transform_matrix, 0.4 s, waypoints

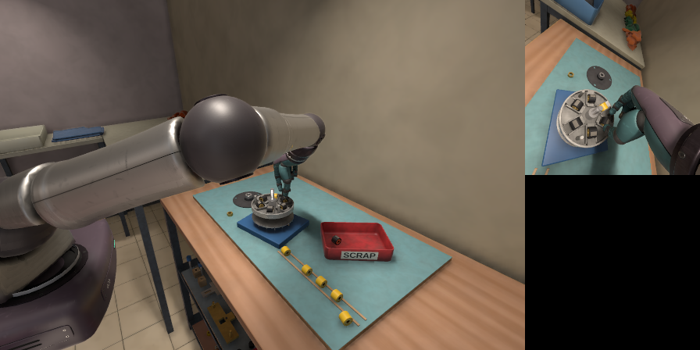R 601 175 135, -1 0 -100, 8 100 0, 11, tips 15 28 124, 15 65 126, 7 43 74, -10 40 66, -21 39 59. Base. Camera 273 -457 502, 35 84 -41, 92 -40 -3
matrix: -0.997 0.079 -0.009 0.601 0.079 0.997 0.002 0.175 0.009 0.002 -1.000 0.135; gripper: 0.011; thumb: 0.015 0.028 0.124; index: 0.015 0.065 0.126; middle: 0.007 0.043 0.074; ring: -0.010 0.040 0.066; little: -0.021 0.039 0.059
base: 0.000 0.000 0.000

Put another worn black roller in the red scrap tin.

matrix: -0.996 0.094 -0.002 0.602 0.094 0.996 0.003 0.177 0.002 0.003 -1.000 0.108; index: 0.014 0.066 0.125; middle: 0.007 0.043 0.073; little: -0.022 0.039 0.059
